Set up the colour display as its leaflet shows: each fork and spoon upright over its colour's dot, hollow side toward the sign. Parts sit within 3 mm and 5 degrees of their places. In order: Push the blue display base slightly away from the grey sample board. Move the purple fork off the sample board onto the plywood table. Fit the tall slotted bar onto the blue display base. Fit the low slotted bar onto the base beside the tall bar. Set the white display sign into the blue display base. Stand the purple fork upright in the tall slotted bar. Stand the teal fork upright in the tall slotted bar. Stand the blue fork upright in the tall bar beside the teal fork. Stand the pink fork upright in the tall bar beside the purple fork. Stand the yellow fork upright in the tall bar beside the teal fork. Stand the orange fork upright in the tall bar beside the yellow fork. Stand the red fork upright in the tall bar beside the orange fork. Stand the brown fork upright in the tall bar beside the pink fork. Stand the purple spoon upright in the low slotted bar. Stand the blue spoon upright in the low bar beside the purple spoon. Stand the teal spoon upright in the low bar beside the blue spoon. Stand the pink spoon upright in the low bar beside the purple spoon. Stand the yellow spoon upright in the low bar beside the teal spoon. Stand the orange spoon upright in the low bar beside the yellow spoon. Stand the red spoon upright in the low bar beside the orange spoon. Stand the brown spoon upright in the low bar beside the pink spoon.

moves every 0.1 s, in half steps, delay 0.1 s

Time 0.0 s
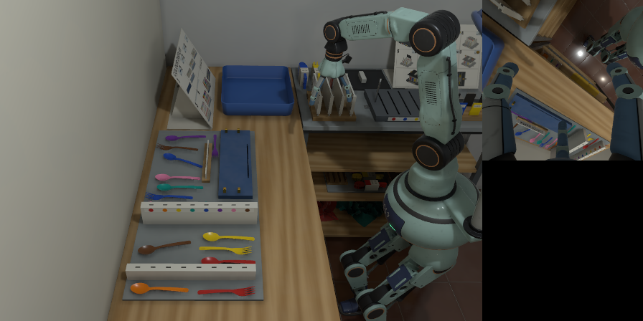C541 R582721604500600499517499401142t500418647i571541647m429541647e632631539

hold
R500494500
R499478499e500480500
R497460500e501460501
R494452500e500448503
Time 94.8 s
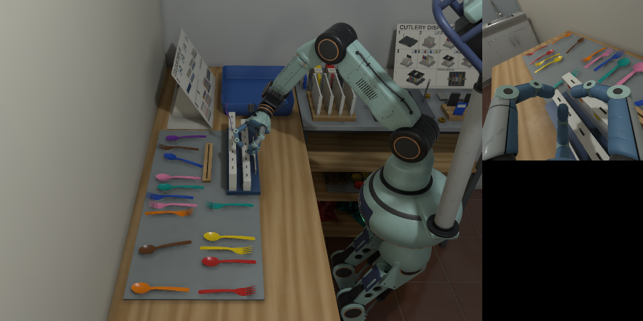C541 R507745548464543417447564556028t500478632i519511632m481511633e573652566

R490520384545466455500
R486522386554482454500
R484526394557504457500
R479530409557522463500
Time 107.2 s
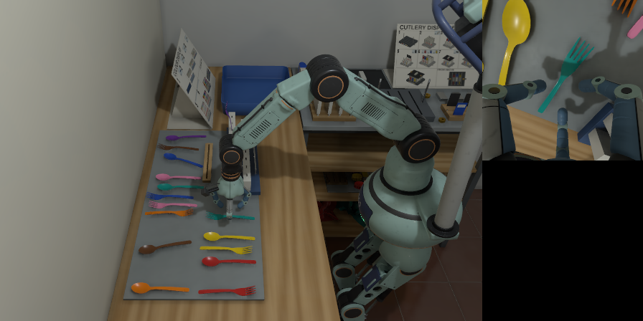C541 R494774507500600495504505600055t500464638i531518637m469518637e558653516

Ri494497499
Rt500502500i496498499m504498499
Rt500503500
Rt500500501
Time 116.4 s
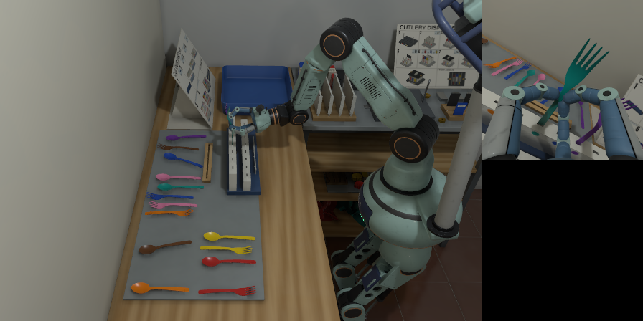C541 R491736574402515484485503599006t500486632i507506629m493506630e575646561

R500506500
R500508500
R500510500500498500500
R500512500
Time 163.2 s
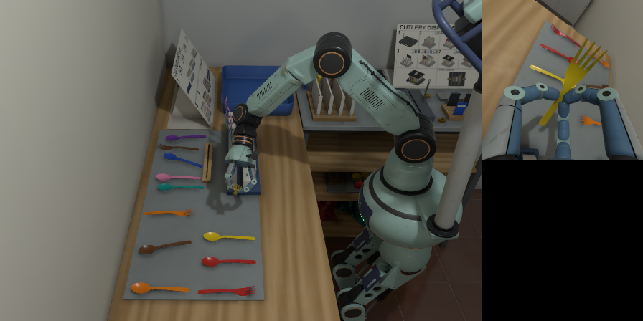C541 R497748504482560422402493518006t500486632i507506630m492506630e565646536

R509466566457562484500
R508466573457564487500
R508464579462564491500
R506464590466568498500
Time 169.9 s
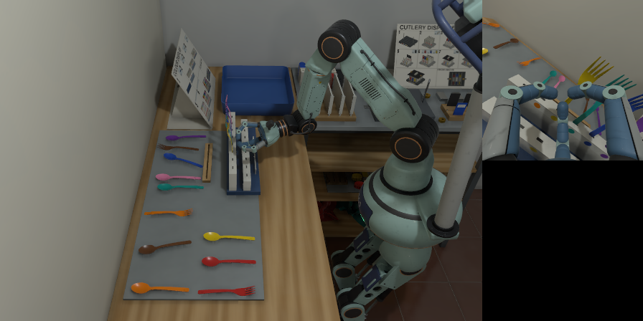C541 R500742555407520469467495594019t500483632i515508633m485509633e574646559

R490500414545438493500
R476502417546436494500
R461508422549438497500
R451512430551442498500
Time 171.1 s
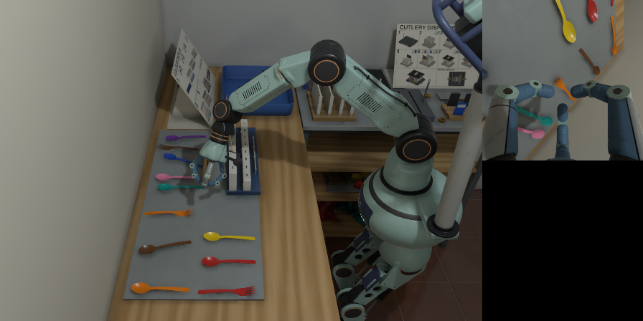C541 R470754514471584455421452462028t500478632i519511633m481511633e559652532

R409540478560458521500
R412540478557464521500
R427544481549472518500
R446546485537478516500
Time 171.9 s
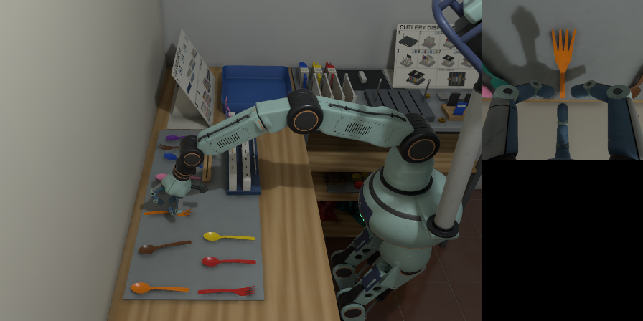C541 R441771508463593499456481412028t500478632i519511633m481511633e545681515

hold
hold
hold
R500502500
R497510500500502500500
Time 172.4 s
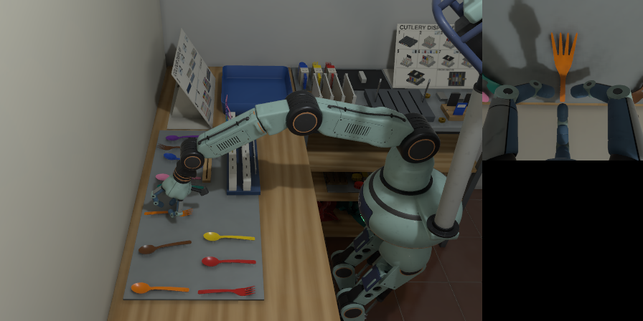C541 R441774508463593499456481412028t500478632i519511633m481511633e544681515

R494518497
R494522497500502500500
R499520499
R500514500
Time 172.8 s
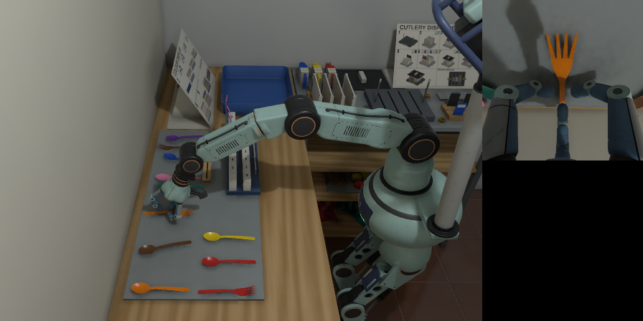C541 R440777508463593499455481413028t500478632i519511633m481511633e544685515

R500510500t500505500i495497500m505497500
R500508500
Rt500505500
R500502500t500504500i495497499m505497499
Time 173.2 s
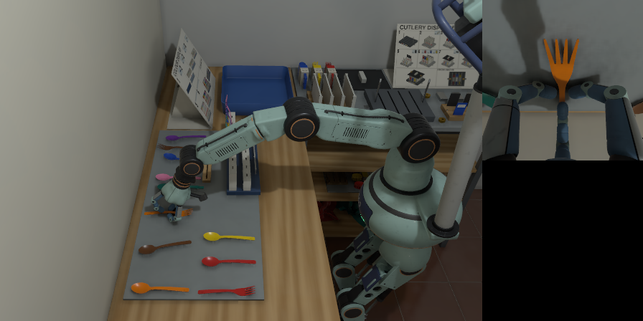C541 R440780508463593499455481413020t500482632i515509633m485509633e543686515

Rt500503500m504497499
Rt500504500i496498500
Rt500500499i499499499m501499499
Rt500502498i496498498m504498498
Rt500501499i497498498m503499499
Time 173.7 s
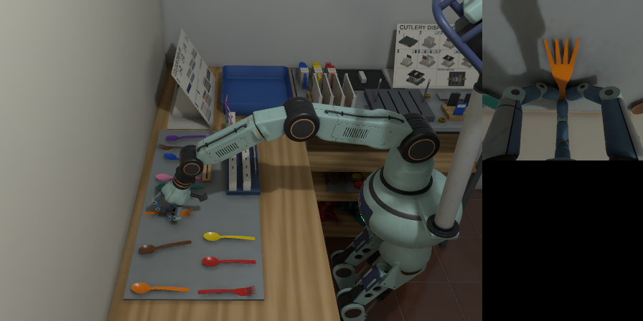C541 R440780508463593499455481413011t500486632i511506632m489506632e543687515

R508500500i498499499
R516500501
R523500502t500502499i499499499m501499500
R526500502i498498499
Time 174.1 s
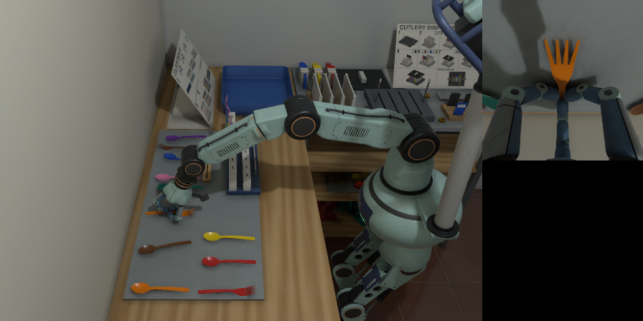C541 R442780508463593499455481413008t500486632i509506631m491505631e544684515

R530500503
R531500502500502500500t500502499m501499500
R534502502t500503499i498497499
R534500502
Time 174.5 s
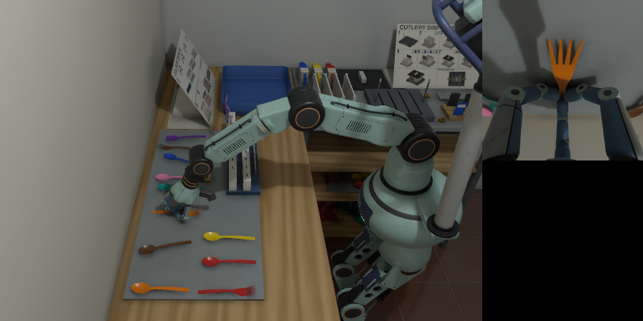C541 R448780508462593500454481413006t500487632i509506631m492505631e546677515

R531502502m501499500
R528502502i498497498
R524502501i498497499m501500500
R518502501t500501499i499497499
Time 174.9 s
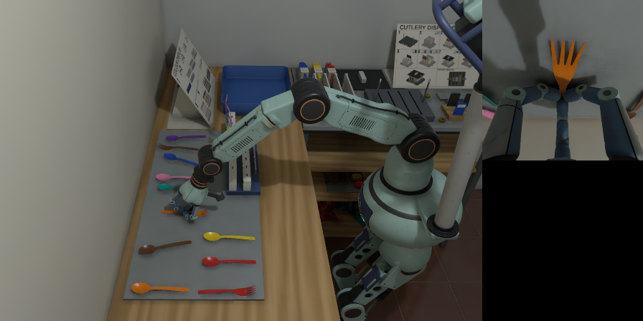C541 R455780509462592500454481413005t500488632i509506632m493504630e549670515

R510502501i500498499m500501501
Rt500501500i500498499m499501501
Rt500501500i500499500m500500501
Rt500499500i501500500m499500500
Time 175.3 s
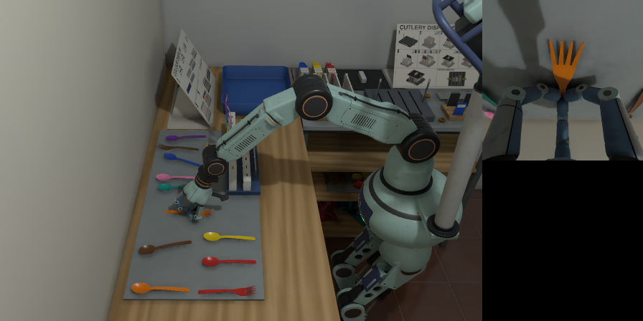C541 R458780509462593500454481413005t500487632i509506632m493504630e549668515

Rt500497500i503501500m497501500
Rt500495500i504502500m495503500
Rt500489501i510505500m488507501
Rt500493500m488507502
Rt500495501i506503501m492505502
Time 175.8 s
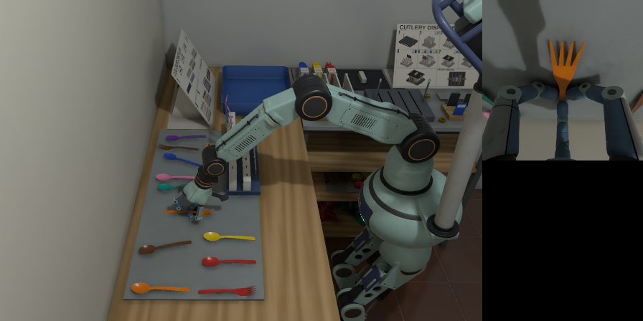C541 R458780509462593500454481413015t500482632i513508632m488507630e549668515

Rt500498501m497502502
Rt500498501m500500501
R500500500
R500494500
R500488500
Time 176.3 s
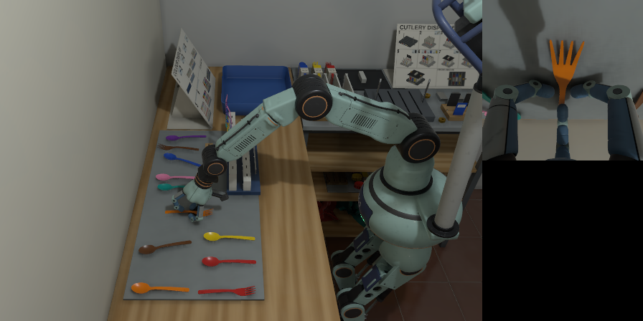C541 R458780509462593500454481413029t500477633i519511633m481511632e549668515

R500482500501498499500t500501500
R500482500503494494500
R499486499507480484500
R500492497510466474500
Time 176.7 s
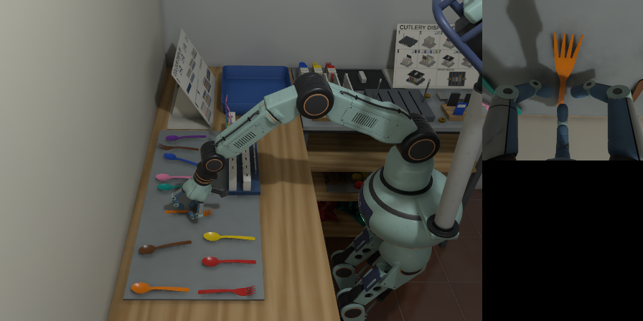C541 R458776509466594500457484411028t500478633i519511633m481511632e550667515

R501496496513458468500
R503496497513456466500
R501496496513456466500
R501498496513460468500
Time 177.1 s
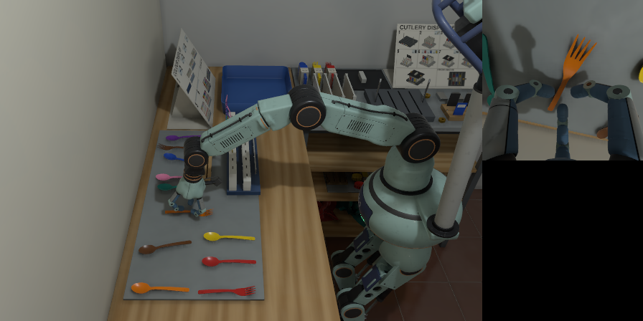C541 R459775508489599501485499401028t500478633i519511633m481511632e546676515

R503500497509476481500
R503500500504492493500
hold
hold
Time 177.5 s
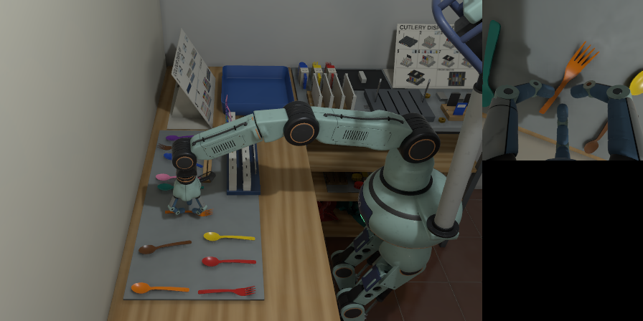C541 R460775508500600505500505400028t500478633i519511633m481511632e543689513

hold
R497512500500506500500
R499522499500508500500
R500526500500506500500
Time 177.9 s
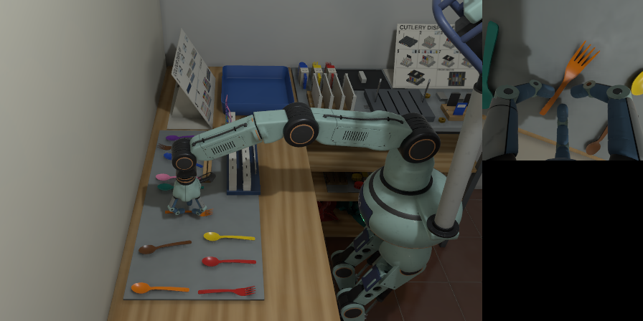C541 R459776508500600505498505400028t500478633i519511633m481511632e543690513

R500520500
R500514500
R500510500t500505500i496497500m504498500
R500508500
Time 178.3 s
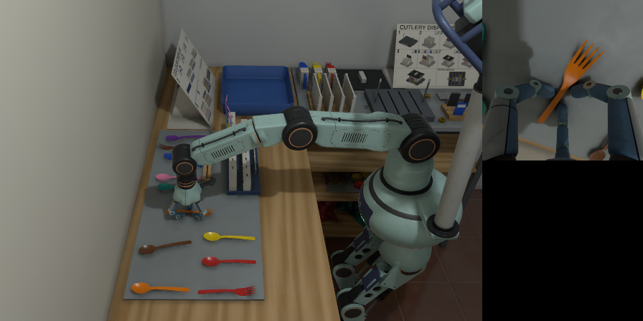C541 R459780508500600505496505400028t500478633i519511633m481511632e542693513

R500506500t500505500i495497500m504498500
Rt500504500i495497500m504498500
Rt500504500i496498500m504498500
Rt500504500i496498500m504498500
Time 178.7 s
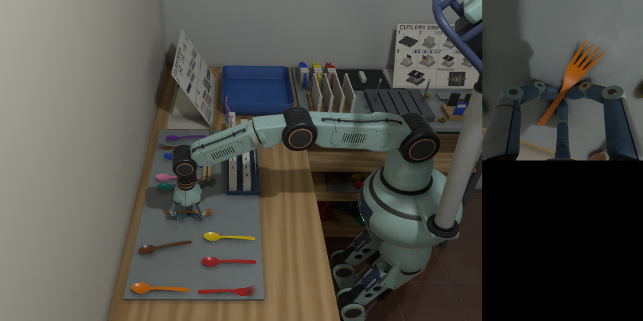C541 R459781508500600505496505400016t500484633i513507633m486508632e542694513

Rt500499500i496498500m504497500
Ri496498500m504497500
Rt500502499i499499499m501499499
Rt500505497i497498497m503498497
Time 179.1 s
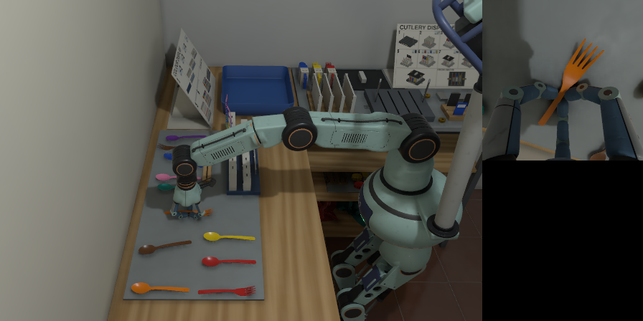C541 R459781508500600505496505400011t500483633i510506633m490506633e542694513

Rt500507496i495497495m505497495
Rt500507496
hold
R500496500i497496498m503496498
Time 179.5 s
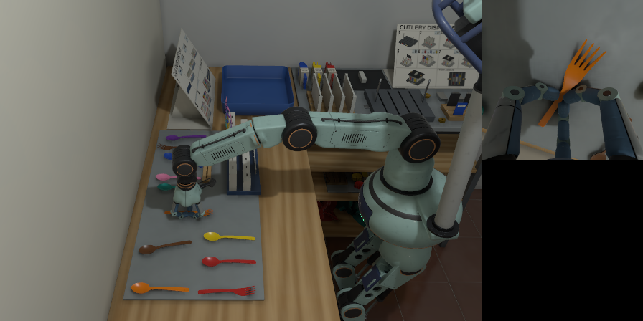C541 R459781508500600505496505400006t500486632i507506630m492507630e542694513

R500492500
R500484500
R500480500
R500476500
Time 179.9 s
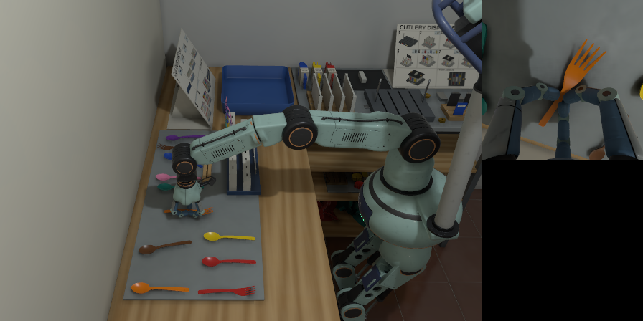C541 R459779508500600505496505400006t500486632i507506630m492507631e542692513

R500476500
hold
R500496500
hold
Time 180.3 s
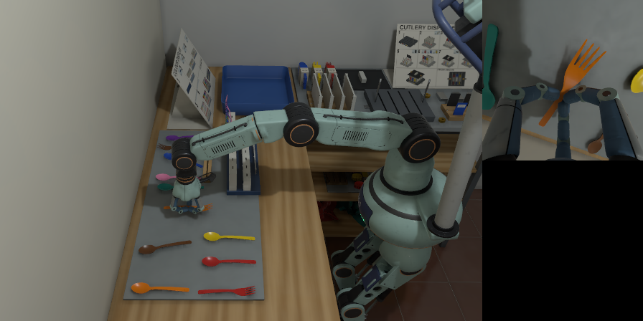C541 R459775508500600505496505400006t500486632i507506630m492507631e543690513

hold
R501482501497502500500
R503462503494506500500
R513450507480518498500
R520448511465532497500
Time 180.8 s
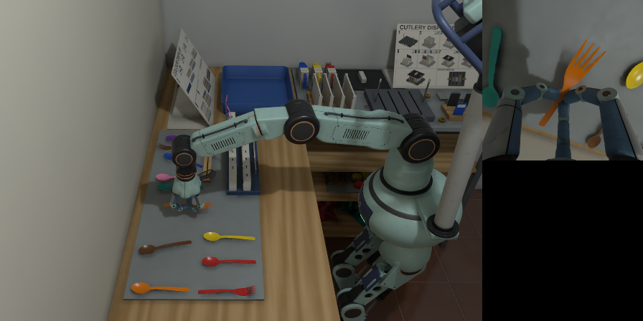C541 R460771508500600503494503400006t500486632i507506630m492507631e543687514

R526448513453544497500
R530450515447552495500
R532452516447556495500
R532454516449556493500
